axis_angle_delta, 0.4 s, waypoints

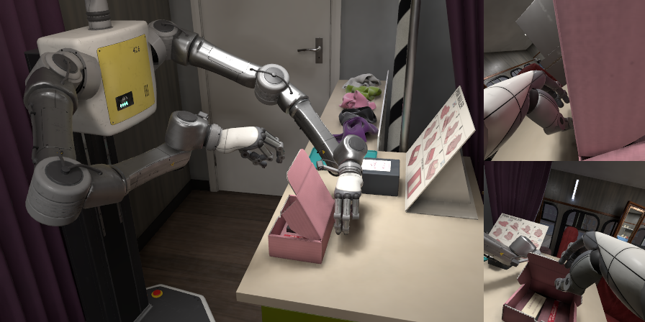R 579 -62 1091, 38 46 -80, 88 8 47, 30, tips 15 28 134, 25 73 135, 7 74 135, -11 43 71. L 755 -14 895, 9 -41 -91, -19 89 -42, 30, tips 15 -27 134, 26 -74 135, 7 -74 135, -11 -43 71. Base. Camera 995 -1055 1581, -41 81 -41, 91 42 -7

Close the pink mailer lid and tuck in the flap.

right position: 4.8 0.9 1.9; rotation: -0.10 0.99 0.08 7.7; gripper: 3.0; thumb: 0.1 0.0 0.0; index: 0.0 0.1 0.0; ring: 0.0 0.0 0.0
left position: 0.0 0.1 -0.1; rotation: -0.15 0.21 0.97 0.1; gripper: 3.1; thumb: 0.0 0.0 -0.1; index: 0.0 0.0 0.0; ring: 0.0 0.0 0.0
base: 0.0 0.0 0.0
